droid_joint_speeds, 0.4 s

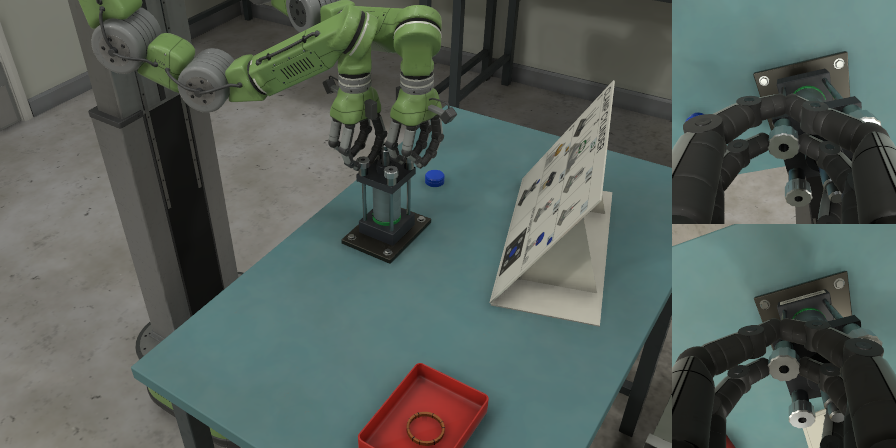R joints -22 10 43 65 105 164 52, 523 -24 187, 0 -1 -100, 25 97 -1, 0, tips 18 -7 143, 18 3 141, -18 17 146, -18 -18 146. L joints -17 30 42 32 133 130 -134, 621 31 186, 0 0 -100, -25 -97 0, 0, tips 18 5 143, 18 -4 142, -18 -17 146, -18 18 146. Torso joints 841. Base. Camera 1224 -984 935, -49 62 -61, 81 59 -5

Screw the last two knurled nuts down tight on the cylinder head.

[0.03, -0.08, 0.16, -0.11, 0.16, -0.17, -0.64, 0.77, 0.000, -0.094, 0.042, 0.000, 0.122, 0.065, 0.000, 0.123, 0.069, 0.000, -0.123, 0.070, 0.03, 0.02, -0.10, 0.11, -0.05, 0.08, 0.68, 0.77, 0.000, 0.083, 0.032, 0.000, -0.107, 0.049, 0.000, -0.107, 0.053, 0.000, 0.107, 0.053, 0.000, 0.000, 0.000, 0.000]
